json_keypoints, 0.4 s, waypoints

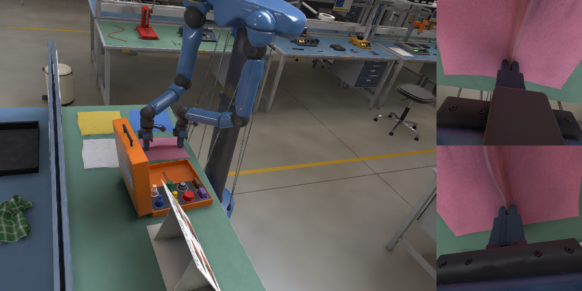R 393 -106 815, -4 1 -100, 35 94 0, 3. L 210 -37 816, -4 2 -100, -35 -94 0, 2. Base. Camera 1309 1183 1978, -63 -54 -56, -73 66 18
{"right": {"points": [397.4, -107.7, 934.9, 389.1, -116.7, 815.0, 397.0, -95.6, 815.0]}, "left": {"points": [215.0, -39.3, 936.2, 206.2, -47.8, 816.3, 214.0, -26.8, 816.4]}, "base": [0.0, 0.0, 0.000]}

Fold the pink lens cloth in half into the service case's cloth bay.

{"right": {"points": [397.9, -108.7, 970.2, 389.7, -117.2, 850.3, 397.3, -96.8, 850.3]}, "left": {"points": [215.1, -39.0, 971.3, 206.6, -46.7, 851.4, 213.8, -27.3, 851.4]}, "base": [0.0, -0.1, 0.000]}
